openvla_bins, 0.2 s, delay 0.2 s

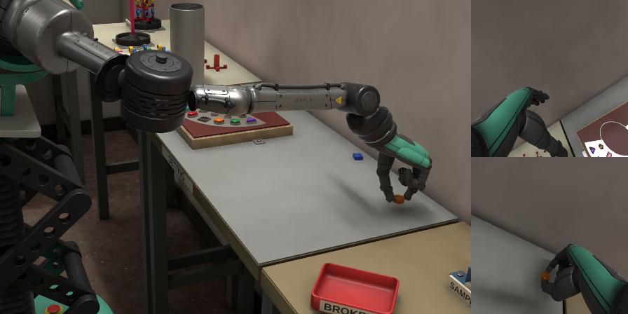R 294 66 1132, 0 90 44, 98 -8 16, 8, tips 15 31 124, 15 63 125, 7 44 69, -10 41 61, -21 40 55. L 14 -478 1475, -3 91 42, -92 14 -37, 96, tips 15 12 123, 21 -106 124, 4 -106 125, -13 -107 122, -28 -104 102. Base. Camera 563, 3 -91 -42

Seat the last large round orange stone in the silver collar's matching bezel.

104 110 152 128 105 116 0 128 128 128 128 128 128 128 128 128 128 128 128 128 128 128 128 128 128 128 128 128 255 128 128 128 128 128 128 128 128 128 128 128 128 128 128 128 128 128 128
